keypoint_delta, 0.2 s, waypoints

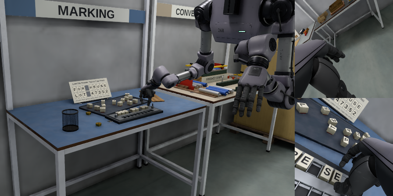R 13 449 1570, 0 100 0, -63 0 78, 20, tips 15 22 124, 23 70 125, 5 44 66, -12 42 58, -27 39 53. L 322 240 837, 0 100 0, 53 1 85, 96, tips 15 12 123, 26 -105 124, 5 -106 125, -16 -106 122, -40 -102 103. Base. Camera 501, 1 26 97, 100 -5 0

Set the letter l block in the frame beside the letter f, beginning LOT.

R458478498500500495499500506t500500500i500500500m500500506r500498506l500499505 L500500500t500500500m500500500 B500500500
